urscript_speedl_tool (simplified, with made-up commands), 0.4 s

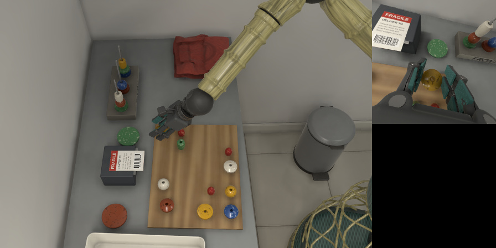R -106 1144 727, -61 79 8, 13 0 99, 45. Base. Camera 1234, -1 84 55, 100 1 0

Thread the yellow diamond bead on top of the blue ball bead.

speedl(in_tool([0.183, 0.117, -0.052, -0.06, 0.02, 0.09]), a=5)
rq_move(165)
set_base([0.000, 0.000, 0.000])
